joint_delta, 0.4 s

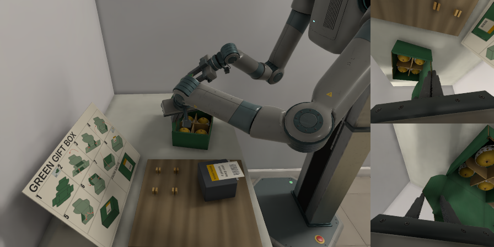R joints 9 7 -26 118 -21 -81 12, 630 -168 200, 77 -16 -61, -6 94 -33, 49. L joints 44 32 -52 86 74 -62 -37, 675 94 169, 20 -60 -77, 95 32 0, 2. Torso joints 927. Base. Camera 634 897 689, 0 -83 -56, -100 1 -1

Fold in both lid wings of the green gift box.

R476442542498499484576494 L407495523675172500938502 B500500500
